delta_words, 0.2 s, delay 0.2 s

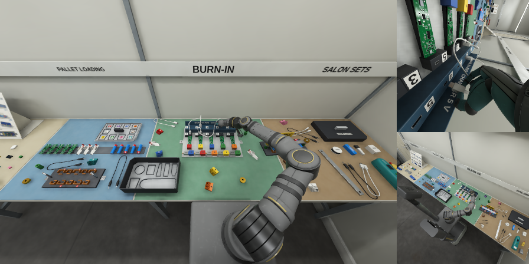R 153 620 642, 0 63 78, -100 -2 2, 4, tips 13 27 90, 16 49 92, 6 38 53. Base. Head 0 48. Camera 698, 0 74 67, 100 0 0

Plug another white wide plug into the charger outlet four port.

R down 4 tipaway 8 cw 3 tipleft 4 close 4t503515492i502486491m500500500 B500500500
